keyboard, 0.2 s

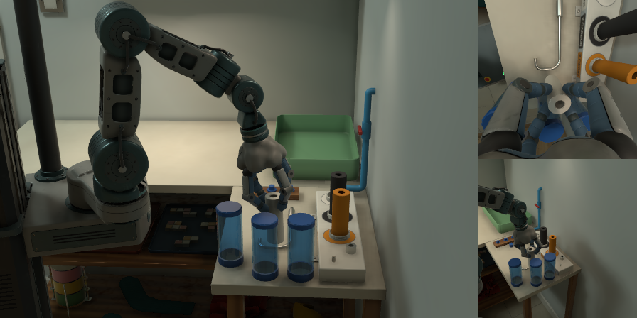R 59 671 1299, 22 97 -3, 61 -16 -78, 33, tips 0 -25 156, 26 0 156, 0 26 156, -26 0 157. Base. Camera 812, -1 40 92, 100 3 0

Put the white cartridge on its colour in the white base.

> d12 r20 w33 q1 x14
